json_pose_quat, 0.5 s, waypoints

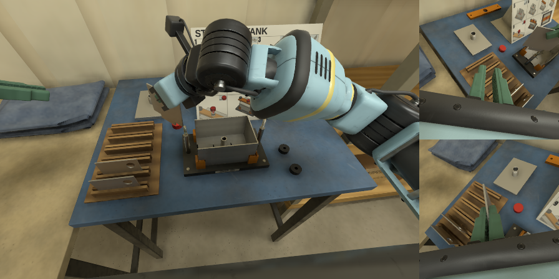R 531 70 212, 52 57 -64, 74 -67 0, 3. L 520 310 242, 57 -57 -59, -71 -70 0, 13. Base. Head -5 50. Camera 180 -7 465, 64 -6 -77, -9 -100 0
{"right": {"position": [0.531, 0.070, 0.212], "rotation": [0.172, -0.828, -0.366, -0.389], "gripper": 0.003}, "left": {"position": [0.520, 0.310, 0.242], "rotation": [0.174, 0.824, -0.343, 0.416], "gripper": 0.013}, "base": [0.000, 0.000, 0.000], "head": [-0.089, 0.872]}

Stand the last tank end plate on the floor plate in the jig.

{"right": {"position": [0.525, 0.000, 0.242], "rotation": [0.096, -0.881, -0.210, -0.413], "gripper": 0.000}, "left": {"position": [0.520, 0.310, 0.243]}}
